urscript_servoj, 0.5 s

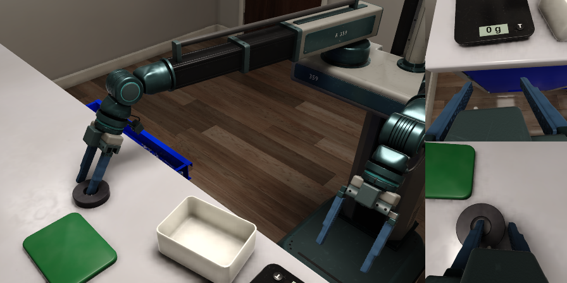R joints 11 139 170 5 -58 -9, 875 -313 20, 54 -3 -84, -6 -100 0, 40. L joints 2 12 30 0 -54 -1, 633 195 29, 59 2 -81, 3 -100 -1, 80. Torso joints 633. Camera 1141 373 634, -56 -58 -59, -72 70 0
servoj([0.1917, 0.139, 0.170, 0.0845, -1.0078, -0.1600]) # right
rq_move(128) # right
servoj([0.0432, 0.012, 0.030, 0.0017, -0.9390, -0.0124]) # left
rq_move(0) # left
set_torso([0.633])

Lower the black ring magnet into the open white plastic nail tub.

servoj([0.1904, 0.141, 0.173, 0.0778, -1.0301, -0.1561]) # right
rq_move(255) # right
